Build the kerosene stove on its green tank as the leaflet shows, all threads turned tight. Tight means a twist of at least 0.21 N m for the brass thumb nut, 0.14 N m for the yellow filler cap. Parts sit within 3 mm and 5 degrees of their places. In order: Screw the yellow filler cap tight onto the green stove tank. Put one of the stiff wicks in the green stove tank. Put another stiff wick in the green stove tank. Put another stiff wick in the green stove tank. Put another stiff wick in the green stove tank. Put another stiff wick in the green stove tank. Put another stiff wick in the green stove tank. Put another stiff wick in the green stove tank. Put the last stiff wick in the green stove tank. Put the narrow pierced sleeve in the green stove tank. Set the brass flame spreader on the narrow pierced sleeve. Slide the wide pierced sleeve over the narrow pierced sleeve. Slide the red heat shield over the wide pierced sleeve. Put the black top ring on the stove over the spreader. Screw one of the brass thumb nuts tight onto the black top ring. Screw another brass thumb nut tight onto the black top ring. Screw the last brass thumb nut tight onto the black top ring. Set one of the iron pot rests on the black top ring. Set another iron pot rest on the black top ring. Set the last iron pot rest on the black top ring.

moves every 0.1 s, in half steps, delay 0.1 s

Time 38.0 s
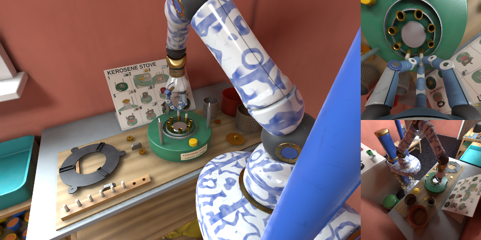C536 R496612425501600500438500579004t500490646i509505646m491505646e509506356

R499530501
R499532501
R500520500
hold
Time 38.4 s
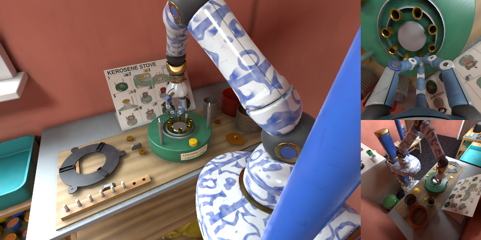C536 R496619425501600500439500579004t500490646i510505646m491505646e507509358

hold
hold
Rt500508496i490495495m509495495
Rt500503498i497498498m503498498
Rt500499500i501500500m499500500
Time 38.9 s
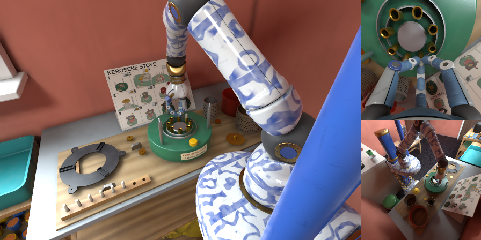C536 R496619425501600500439500579005t500490646i510505646m491505646e507509358

Rt500498500i501500500m499501500
Rt500498500i502501500m499501500
Rt500498500i502501500m498501500
Rt500494500i505503500m495503500
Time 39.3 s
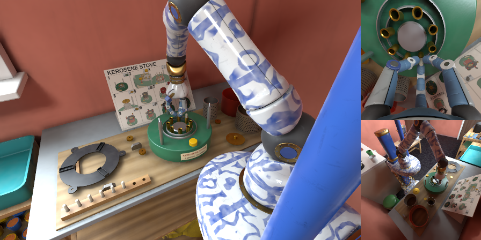C536 R496619425501600500439500579009t500488646i512506646m489506647e507509358

hold
Ri503502500
Rt500498500
hold
hold
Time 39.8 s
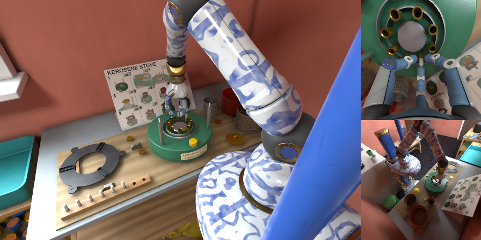C536 R496619425501600500439500579020t500482646i516509646m484509647e507509358

hold
R500482500
R499460499500498500500
R493434490501492501500
R485416481500488500500
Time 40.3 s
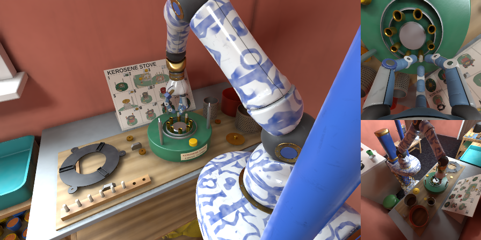C536 R495613424501600500438500578020t500482646i516509646m484509647e508507357

R464418462500482500500e519466450
R447434443500480500500
R432462427500476500500
R428484418499474499500
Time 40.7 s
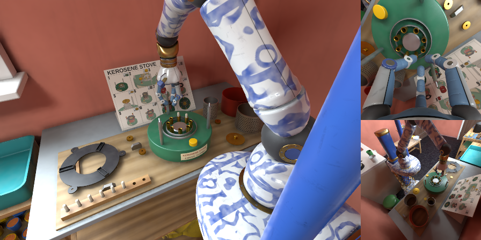C536 R487598415500600501428499569020t500482646i516509646m484509647e513500347

R427496414499472499500
R428500413500472500500
R432502408500470500500e498494458
R436502407500468500500e497496459
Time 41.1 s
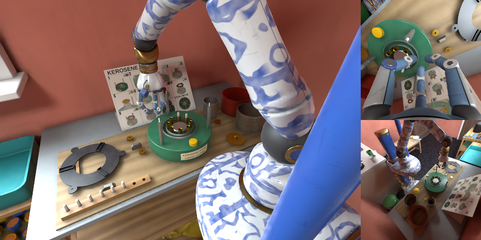C536 R473597400500600501417499556020t500482646i516509646m484509647e514497338

R442502403497468500500e501494460
R447500400497468500500
R453500397499470501500
R456506397500470500500
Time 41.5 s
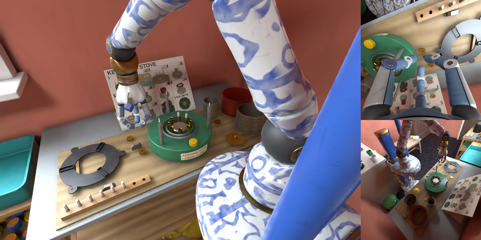C536 R460597377500600501406500533020t500482646i516509646m484509647e514496330

R460522398500470500500
R465542405499472501500
R471566422499474501500
R476584440499476501500
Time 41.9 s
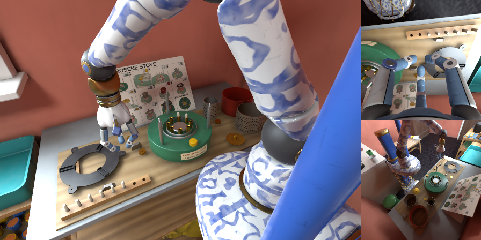C536 R452604356500600501401499513020t500482646i516509646m484509647e514496323

R484600461499478499500e447538490
R492602476500480500500e445542495
R497588489499486501500e453536503
R498564496499492501500
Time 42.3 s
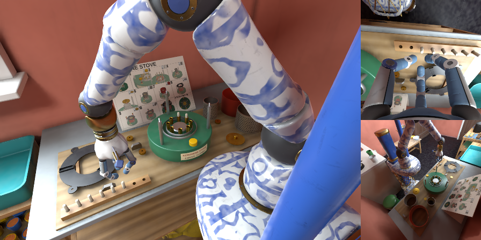C536 R449624348500600501400501497020t500482646i516509646m484509647e503503321

R501534499499496501500
hold
hold
hold
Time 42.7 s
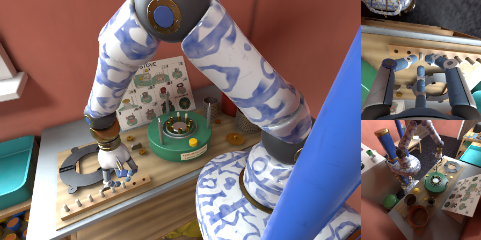C536 R449630348500600500400500494020t500482646i516509646m484509647e499507322

hold
hold
R499512501
R497522503t500502500i498499500m502499500
R497528503t500505500i496498500m504498500
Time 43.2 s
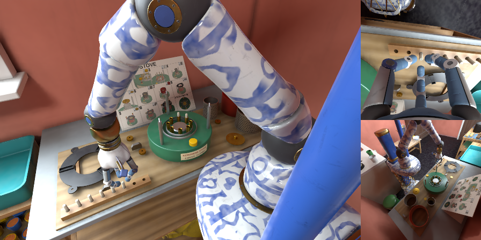C536 R449631348500600500400500494020t500482646i516509646m484509647e498507322

R501526501
R500516500t500505500i496498500m504498500
R500506500t500505500i496498500m505497500
Rt500505500i496498500
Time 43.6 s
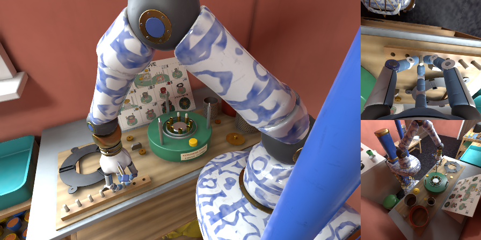C536 R449636348500600500400500495012t500487646i512507647m488507647e495510323

Rt500505500i496497500m505497500
Rt500502499i496498498m504498498
Rt500506496i491495494m509495494
R500496500t500510494i486492491m514492491
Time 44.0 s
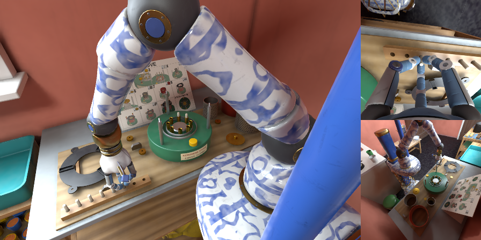C536 R449636349500600500400500495006t500490647i511506648m490506648e495510323

R500480500t500510494m514492491
R502464504
R503456527500504500500
R505458554500510500500
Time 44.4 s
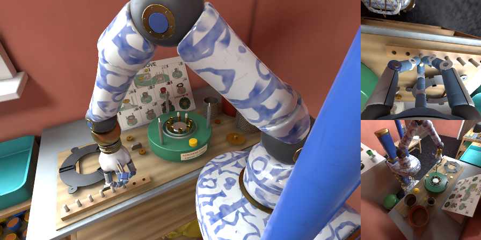C536 R449632349500600500400500495005t500490646i510506646m491505647e497508323

R509464579500516500500
R514468594500520500500
R517470603500524500500
R522470604500526500500e503502535
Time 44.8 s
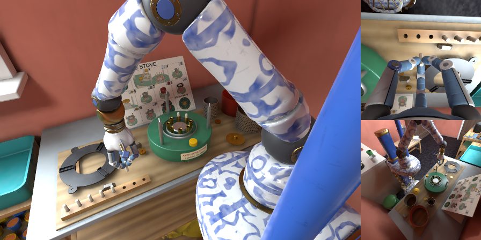C536 R451625363500600500400500505005t500490646i510506646m491505646e500506329

R527470601501528499500
R530470598501528499500
R538470597500530500500
R545470593500530500500
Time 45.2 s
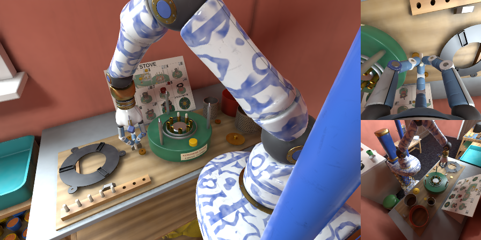C536 R456618384500600500403500524005t500490646i510506646m491505646e501506337

R553468587500530500500
R562468581501530499500
R570470575503528500500
R578472569501526501500e522490523
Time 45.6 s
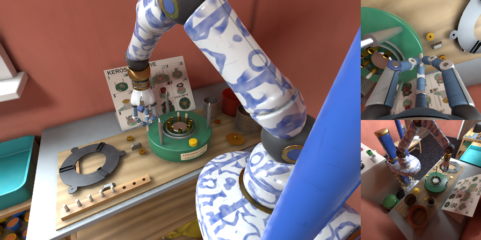C536 R467612403500600500411500545005t500490646i510506646m491505646e504505345

R581472563500522500500
R576476559499518499500
R557494544501514499500
R538512529501510499500
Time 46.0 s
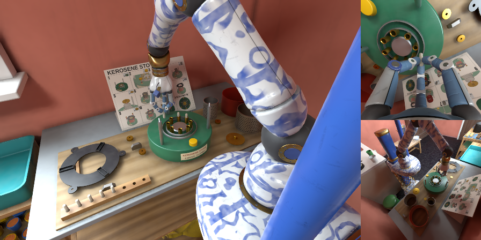C536 R483606417500600500419500559005t500490646i510506646m491505646e509503350

R516514512
hold
R500500500
R500500500
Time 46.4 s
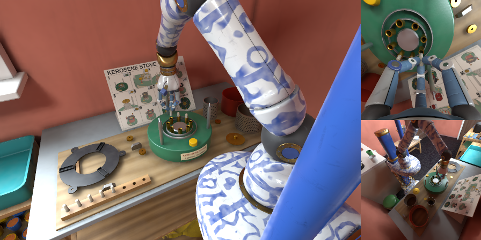C536 R488608421500600501422500562005t500490646i510506646m491505646e510504353

R500502500
R499510499
R498516496
R499522499
